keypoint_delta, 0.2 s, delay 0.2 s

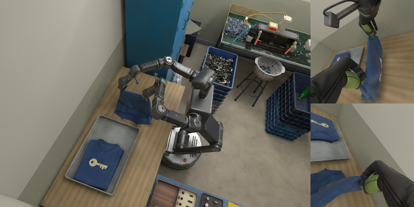R -136 1457 1050, -6 100 -2, -93 -7 -37, 1, tips 15 41 123, 16 59 126, 4 56 126, -13 49 121, -28 50 110. L 61 1455 982, -1 100 4, 96 0 28, 0, tips 17 -46 122, 17 -60 126, 4 -55 125, -13 -51 121, -27 -52 109. Base. Camera 2490, 8 84 53, 100 -9 0

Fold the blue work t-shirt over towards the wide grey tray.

R481500457495500499504501501t504531484i503478491m500488495r500500500l500500500 L484500466499501500500501498t502475487i503522491m500508496r500500500l500500500 B491484474
